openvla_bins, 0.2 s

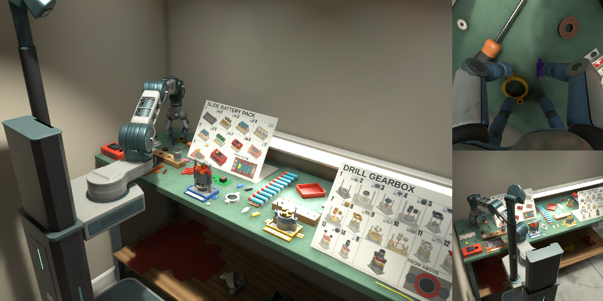R -262 -91 1978, -1 91 41, -79 -26 56, 71, tips 0 -45 157, 44 0 157, 0 45 157, -45 0 157. Base. Camera 791, 1 -91 -41

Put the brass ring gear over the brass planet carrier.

136 123 136 128 109 120 105 128 128 128 127 128 128 128 127 128 128 128 128 128 128 128
